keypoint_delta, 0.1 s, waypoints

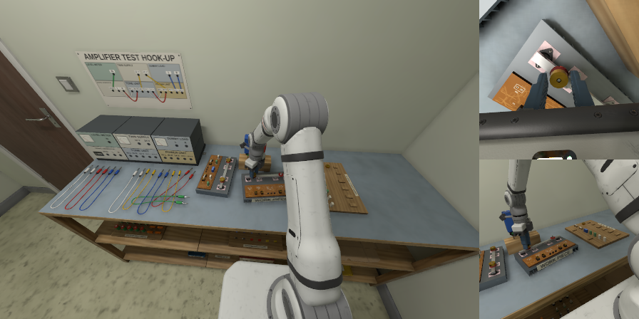R 78 642 574, 0 100 0, 65 0 76, 31. Base. Camera 717, 0 68 73, 100 0 0

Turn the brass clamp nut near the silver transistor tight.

R500500501511500513488499485 B500500499
